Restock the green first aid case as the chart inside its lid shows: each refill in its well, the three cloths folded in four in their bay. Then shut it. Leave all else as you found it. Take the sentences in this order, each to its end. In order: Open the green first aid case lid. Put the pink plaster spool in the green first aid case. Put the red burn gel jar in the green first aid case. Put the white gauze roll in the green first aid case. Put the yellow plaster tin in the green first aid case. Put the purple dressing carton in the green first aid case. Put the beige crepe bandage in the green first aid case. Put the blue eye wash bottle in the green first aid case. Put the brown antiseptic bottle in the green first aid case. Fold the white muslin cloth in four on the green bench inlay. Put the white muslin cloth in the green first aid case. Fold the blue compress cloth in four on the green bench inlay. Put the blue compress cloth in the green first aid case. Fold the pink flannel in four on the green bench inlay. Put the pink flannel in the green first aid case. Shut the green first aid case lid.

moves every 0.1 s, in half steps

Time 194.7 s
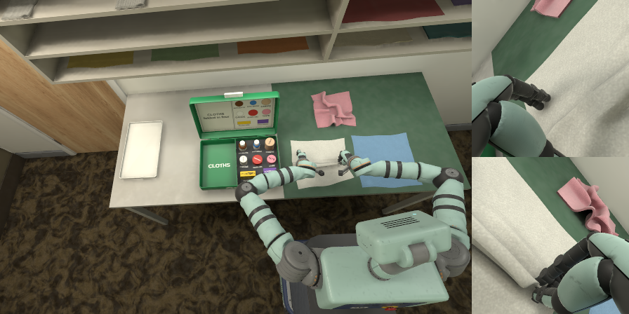C566 R613795369500600502491498600000t512531604i519541605m503545604e684732322 L563796368500600502499502400081t513510603i518411604m503411605e496737314

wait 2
Lt500494502i500504501m500502500
Lt500487503i500509502m500505500
Lt500481504i499512503m500508501
Lt500485503
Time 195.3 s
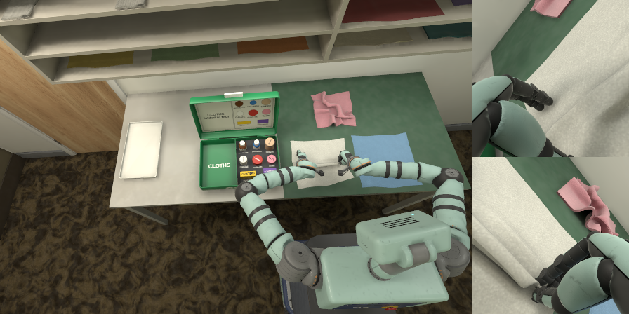C566 R613795369500600502491498600000t512531604i519541605m503545604e684732322 L563795368500600501498501400076t512505605i518418606m503413605e496737314

Lt501491502i500503501m500505500
R500498500 Lt501497501i500499500m500502500
Li500499500
Lt501494501i500502500m500501500
Lt501490501i500504500m500502500
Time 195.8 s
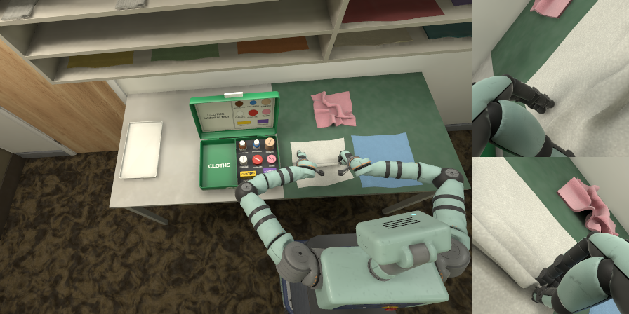C566 R613795369500600502491498600000t512531604i519541605m503545604e684732322 L563795368500600501498501400069t512501606i517421607m503418606e496737314

Lt501480501i500510501m500506500
Lt501474500i500514501m500508500
Lt502475499i500514500m500507500
Lt502478498i500511499m500505500
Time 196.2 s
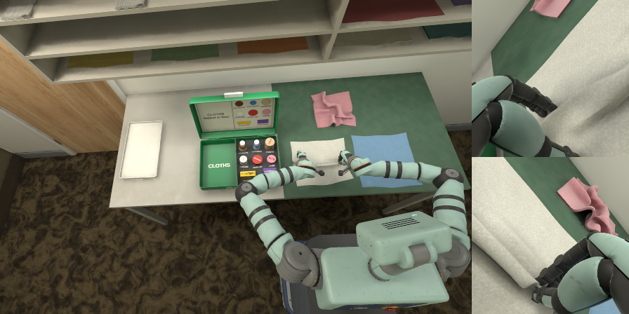C566 R613795369500600502491498600000t512531604i519541605m503545604e684732322 L563795368500600501498501400049t512490607i517432608m503425606e496737314

Lt502482496i500507498m500504499
Lt502482496i500506498m500507499
Lt501492498i500499499m500503499
Lt500509500i500490500m500497500
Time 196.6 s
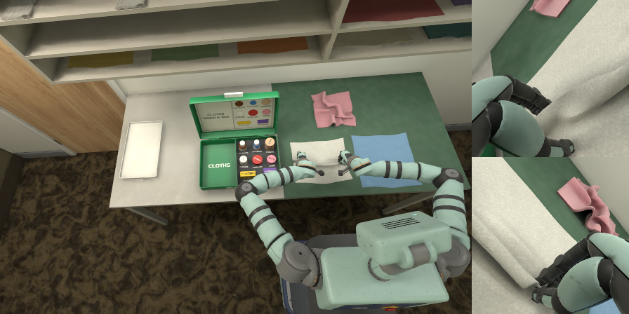C566 R613795369500600502491498600000t512531604i519541605m503545604e684732322 L563795368500600500498500400031t513478605i517440606m503431605e496737314

Lt500519500i500484500m500492501
Lt500521500i500485500
Lt500522499i501489499m500496500
Lt500521498i500496499
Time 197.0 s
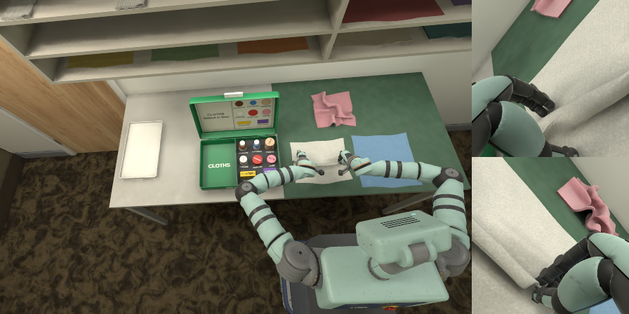C566 R613795369500600502491498600000t512531604i519541605m503545604e684732322 L563795369500600501499501400054t513490605i517423606m503424606e496737314

Lt500519498i500500499
Lt500507499i500503500m500501500
Lt500492501
Lt501479501i500508501m500505500
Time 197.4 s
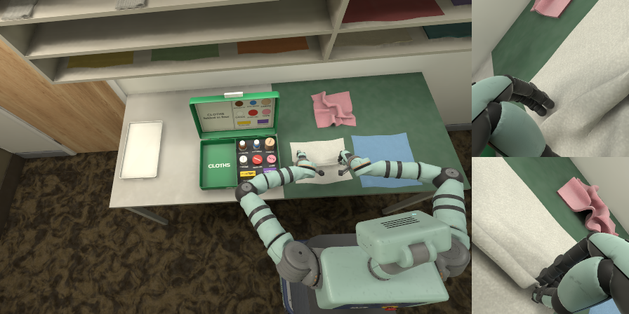C566 R613795369500600502491498600000t512531604i519541605m503545604e684732322 L563795368500600502498502400067t513503604i518424605m503422605e496737314

Lt501471499i500514500m500509499
Lt502471498i500514500m500510500
Lt501479498i500509499m500507500
Lt500507500i500494500m500499501
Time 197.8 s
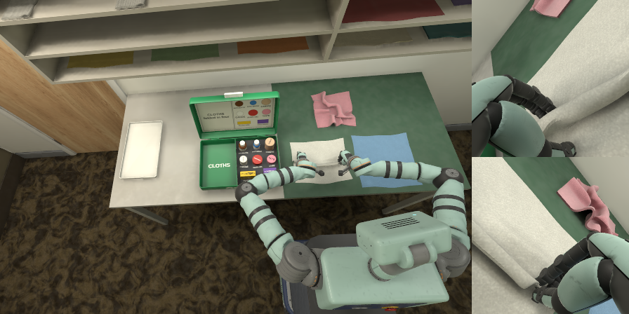C566 R613795369500600502491498600000t512531604i519541605m503545604e684732322 L563795368500600501498501400031t513479604i518437605m503432605e496737314

Lt499521501i500486500m500492501
Lt499524501i500482500m500491501
Lt499522499i500489499m500492500
Lt500519498i500498500m500497500
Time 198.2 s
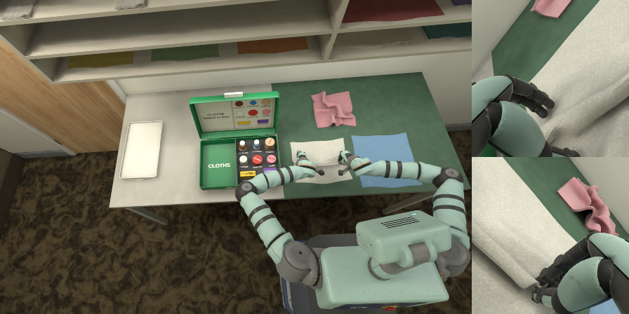C566 R613795369500600502491498600000t512531604i519541605m503545604e684732322 L563795369500600501499501400057t513493605i518422605m503424606e496737314

L500496497t500516497i500502500m500500499
Lt500508499
L500496500t500495501i500502500m500501500
Lt500491501
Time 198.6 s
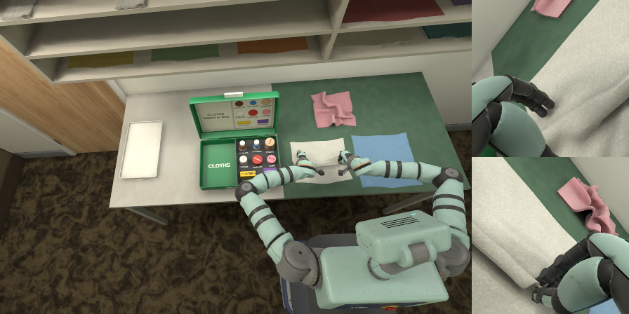C566 R613795369500600502491498600000t512531604i519541605m503545604e684732322 L563795369500600501499501400069t512506603i518424605m503424605e496737314

Lt500491501
hold
L500498497t500499500i500499500m500499500
L500502497
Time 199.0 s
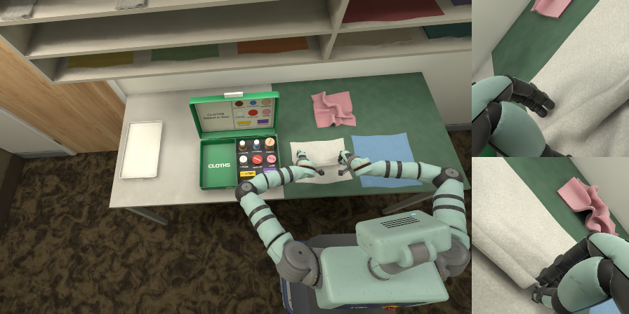C566 R613795369500600502491498600000t512531604i519541605m503545604e684732322 L563795369500600501499501400061t513498604i518424605m503424605e496737314

L499504498502500499500t500496500i500504500m500503500
Lt500494500i500505500m500505500
Lt500493500i500505500
Li500505500m500505500
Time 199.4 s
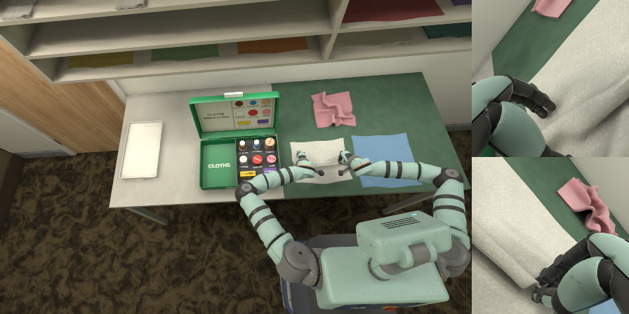C566 R613795369500600502491498600000t512531604i519541605m503545604e684732322 L563795368500600502498502400057t513497604i518428605m503427605e495737314

Lt500498500i500505500m500505500
Li500505500
Li500505500m500505500
L500502497i500505500m500505500
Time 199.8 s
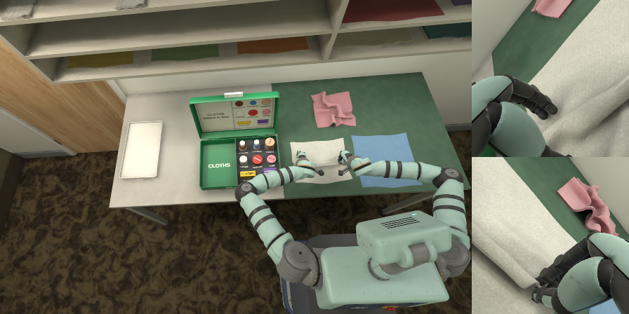C566 R613795369500600502491498600000t512531604i519541605m503545604e684732322 L563795369500600502498502400054t513497604i518434605m503428605e495737314

Li500505500m500505500
Li500505500m500505500
Li500505500m500505500
Li500505500m500505500
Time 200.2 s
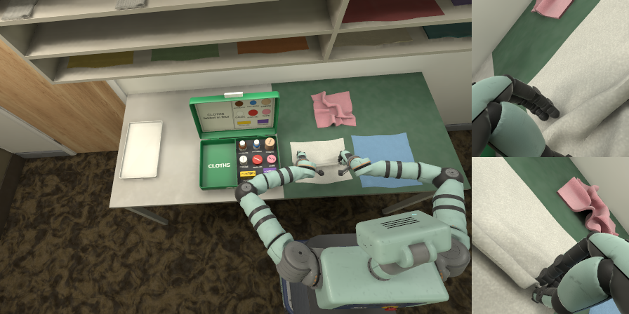C566 R613795369500600502491498600000t512531604i519541605m503545604e684732322 L563795369500600502498502400050t513497604i517440605m503430605e495737314

Li500505500m500505500
Li500505500m500501500
Li500505500
L500502497500500500500i500505500
Li500506500
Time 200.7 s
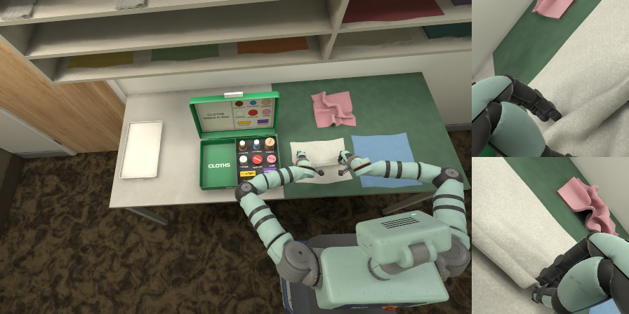C566 R613795369500600502491498600000t512531604i519541605m503545604e684732322 L563795369500600503499503400046t513496604i517445606m503431606e495737314

Lt500491500i500505498m500503499
Lt501480499i500512496m500507499
Lt502471496i499518493m500510498
Lt503470494i499516494m500509498
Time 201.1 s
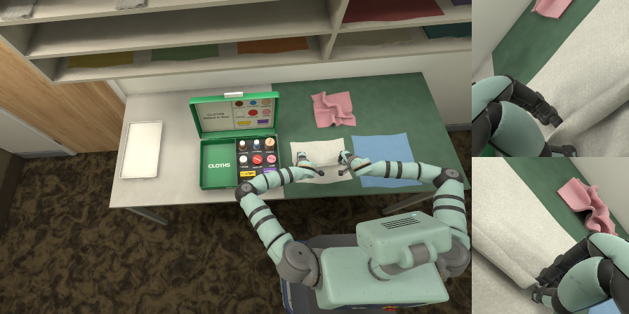C566 R613795369500600502491498600000t512531604i519541605m503545604e684732322 L563795368500600502498502400017t513479603i517458601m503439604e495737314

Lt502475493i499512495m500509498
Lt501485495i500509498m501509499
Li500510497
Lt502484494i501512496m500506499
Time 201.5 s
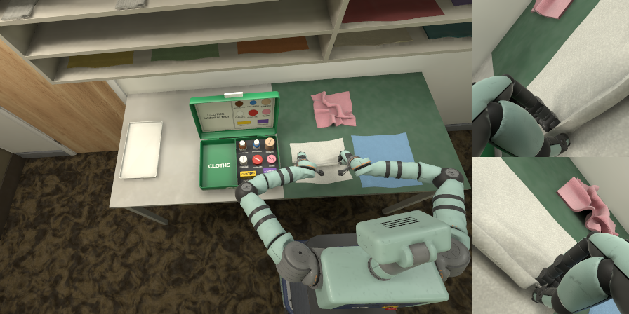C566 R613795369500600502491498600000t512531604i519541605m503545604e684732322 L563796369500600502499502400005t513472602i517461602m504449603e495737314

Lt502481493i500514495m500505499
Li498515494m500505500
Lt502479492i498516492m500504500
Lt502478491i497518490m500504499
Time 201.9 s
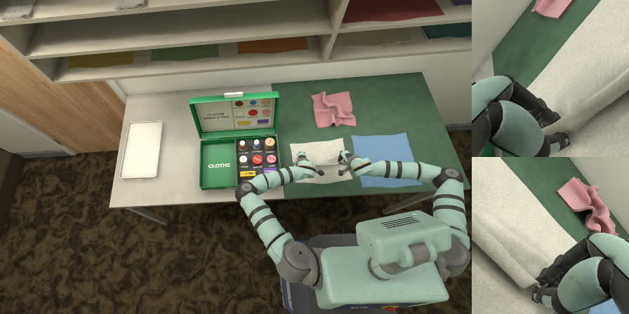C566 R613795369500600502491498600000t512531604i519541605m503545604e684732322 L563796369500600502499502400001t513471603i518461604m504454602e495737314

Lt503478491m500504499
Lt503478491
Lm500503500
Lt503478491
hold
Lt503478491m500503499
hold
R499494498 L499498498t503477490
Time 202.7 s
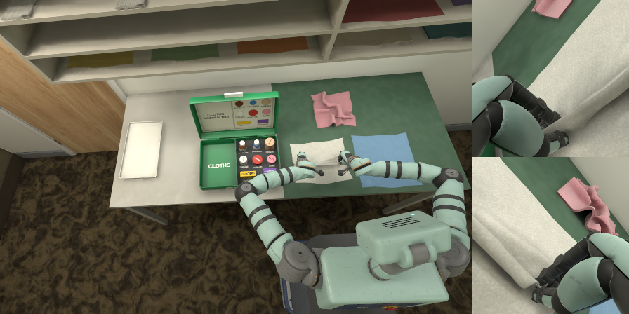C566 R613795369500600502491498600000t512531604i519541605m503545604e684732322 L563796369500600502498502400000t513470603i518460605m504457602e495737314

R499490498 L499494498
R502486499 L500488497
R502480499 L500480497
R500478497 L500474497m500503499
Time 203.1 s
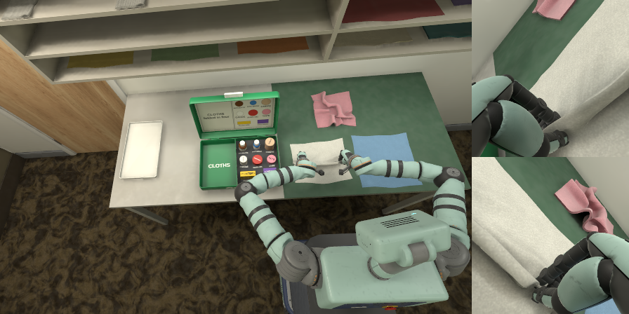C566 R613793370500600502491498600000t512531604i519541605m503545604e685731323 L563794369500600502499502400000t513470603i518460605m504458602e495736314

R500478497 L500474497t503477490
R500476500 L500476497
R500476500 L500478497
R500480497 L500480497
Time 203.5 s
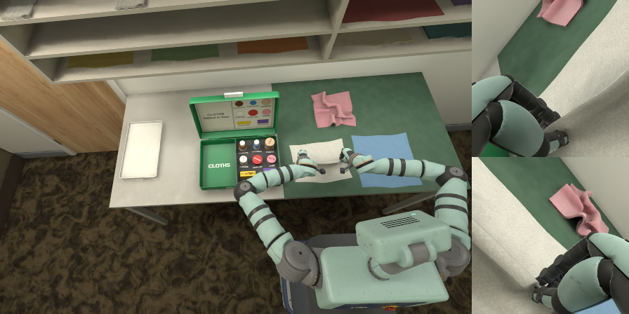C566 R613788370500600502491498600000t512531604i519541605m503545604e685728323 L563789368500600502499502400000t513470603i518460605m503458603e494734314

R500484497 L500482497
L500488497
R499494498
hold
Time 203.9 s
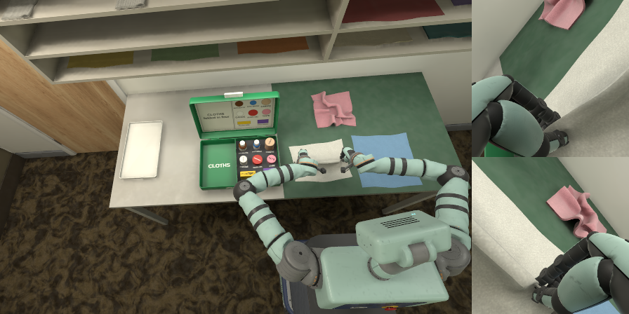C566 R613786370500600502491498600000t512531604i519541605m503545604e685727323 L563787368500600502498502400000t513470603i518460605m503458603e494732314

L500496500
hold
hold
hold
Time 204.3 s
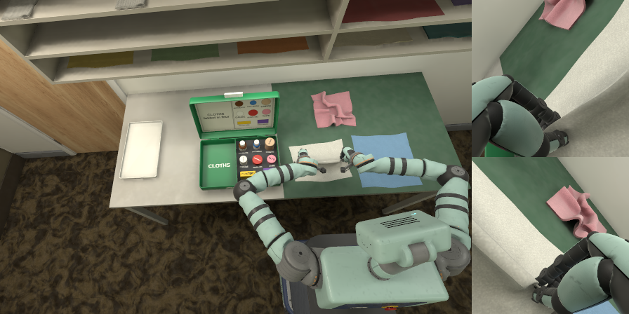C566 R613786370500600502491498600000t512531604i519541605m503545604e685727323 L563787369500600502498502400000t513470603i518460605m503458603e494732314

R502488499 L500488497
R501478502 L500478500
R500468503503500500500 L500468503503500500500
R501462504506500500500 L500462503
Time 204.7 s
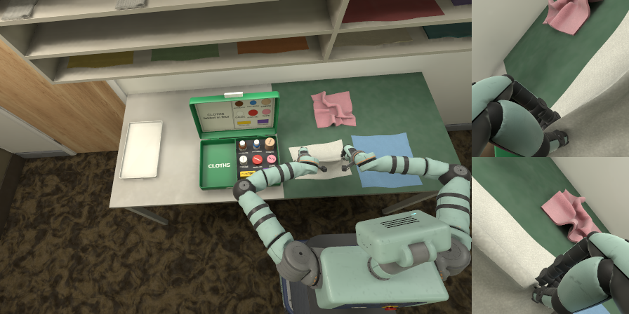C566 R613781370500600503491497600000t512531604i519541605m503545604e686725323 L563782369500600503498503400000t513470603i518460605m503458603e494730315

R501458507 L500458503504500499500
R501458507503500500500 L500458506506500500500
R501460507506500500500 L499458508506500500500
R499460508506500500500 L499460508506500500500
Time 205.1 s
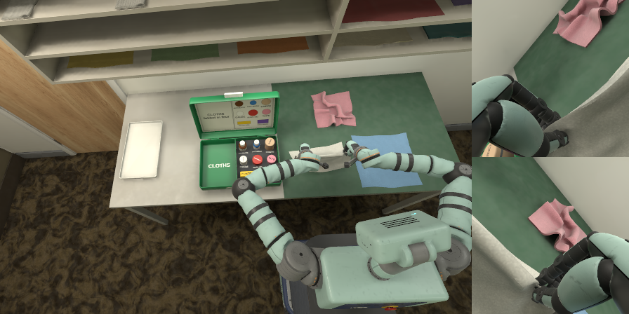C566 R613773373499600507491493599000t512531604i519541605m503545604e686721323 L563773371500600507498507400000t513470603i518460605m503458603e493726315

R499458508506500500500 L499458508506500500500
R501458510506500500500 L499458508506500500500
R501458510508500501500 L499460508507500499500
R499460511508500501500e498480501 L499460511507500499500e501480502
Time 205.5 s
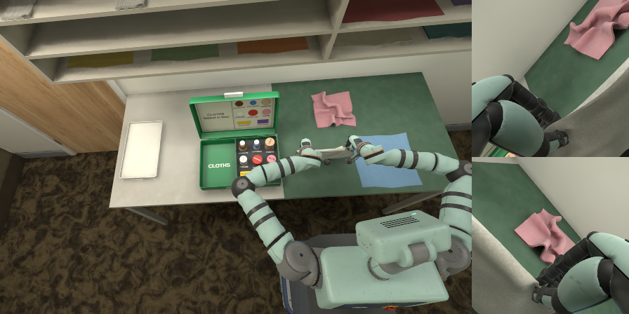C566 R613764376499599512491488599000t512531604i519541605m503545604e687717323 L563764374500599512498512401000t513470603i518460605m503458603e493722315

R499460511507500502500 L499460511508500501500
R499462511507500502500 L499462511508500501500
R501468510506500500500 L501468510506500500500
R501476507504500499500 L499476508504500499500
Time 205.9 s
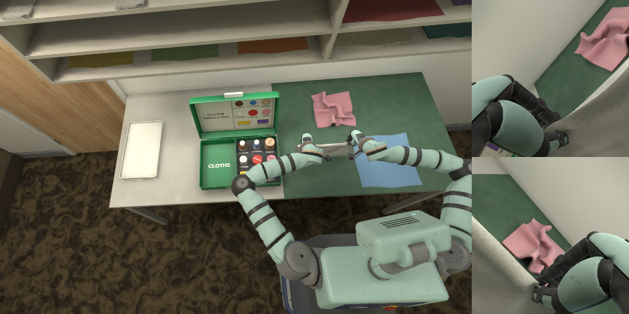C566 R613757379498599516491484598000t512531604i519541605m503545604e686713323 L563757377500599517498517401000t513470603i518460605m503458603e493718315

R500488503 L500486503
hold
R500496497
hold
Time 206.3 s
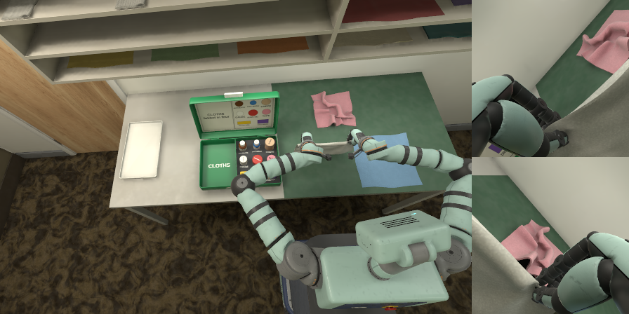C566 R613756379499599517491483598000t512531604i519541605m503545604e686712323 L563757377501598517498517402000t513470603i518460605m503458603e493718315

hold
hold
hold
hold
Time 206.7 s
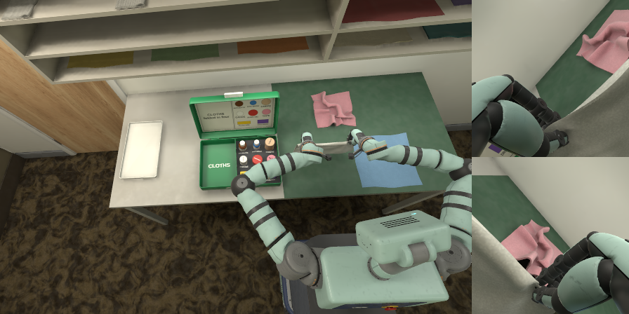C566 R613756379499599517491483598000t512531604i519541605m503545604e686712323 L563757377501598517498517402000t513470603i518460605m503458603e493718315

hold
hold
hold
hold
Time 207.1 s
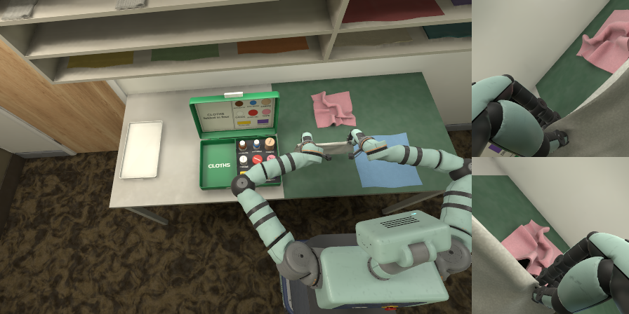C566 R613756379499599517491483598000t512531604i519541605m503545604e686712323 L563757377501598517498517402000t513470603i518460605m503458603e493718315

hold
hold
hold
hold
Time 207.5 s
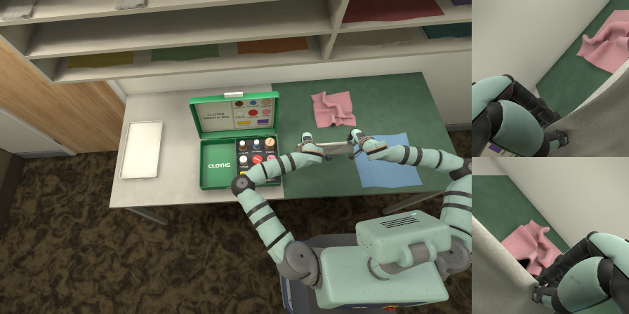C566 R613756379499599517491483598000t512531604i519541605m503545604e686712323 L563757377501598517498517402000t513470603i518460605m503458603e493718315

hold
hold
hold
R500506497503500500500 L500506497
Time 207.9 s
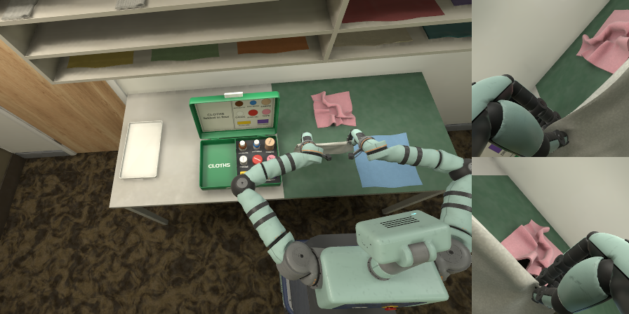C566 R613757379499599517491483598000t512531604i519541605m503545604e686712323 L563757377501598517498517402000t513470603i518460605m503458603e493718315

R502516496 L499516496503500500500
R502524493503500500500 L499522493506500500500
R501526489506500500500 L501526489506500500500
R500524482507500502500 L501526483506500500500
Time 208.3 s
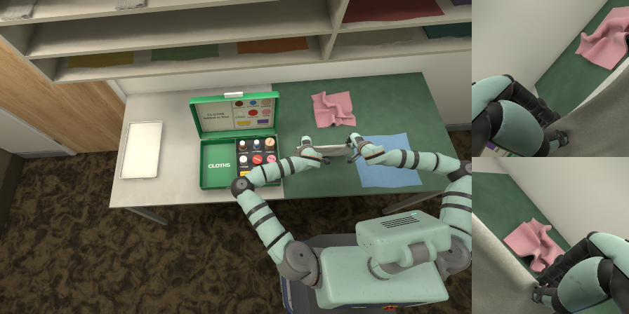C566 R613763378498598520491480597000t512531604i519541605m503545604e687716323 L563763376500598521498521402000t513470603i518460605m503458603e493721315

R502520477507500502500 L500520476507500499500
R501516470508500501500 L501516470508500501500
R501514465511500501500 L501516465508500501500
R501516465508500501500 L501516465510500499500
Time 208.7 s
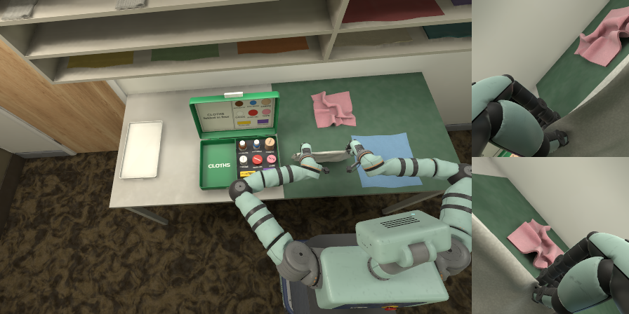C566 R613767371497596527491472596000t512531604i519541605m503545604e689720321 L563767370500596527498527404000t513470603i518460605m503458603e491725313

R501518467508500501500 L501516467510500499500
R500520469508500501500 L501518470507500499500
R501518470506500500500e502516499 L501520470506500500500e499516496
R501518470506500500500e500514497 L501520470506500500500e499516496
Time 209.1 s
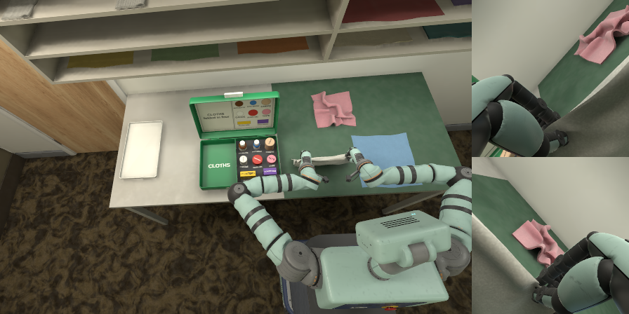C566 R614772365497595532491467594000t512531604i519541605m503545604e690724320 L563772363501594533498533406000t513470603i518460605m503458603e489730311

R501520470506500500500 L502520469507500499500e500522494
R501522470506500500500 L502520469507500499500
R501522470508500501500 L501520473507500502500
R502520472508500501500 L501520473507500502500
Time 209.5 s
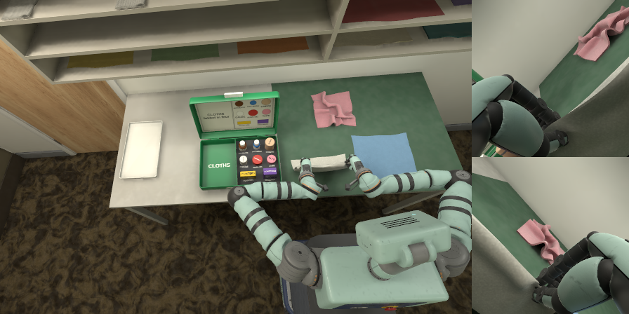C566 R614777359496592538492462592000t512531604i519541605m503545604e691730319 L563777357500593538498538407000t512470603i518460605m503458603e488735310

R502522472507500499500 L502522472507500499500
R501522473506500500500m501493496 L502524472507500499500
R501522473506500500500 L501524473506500500500
R501524473506500500500e495526494 L502522475506500500500
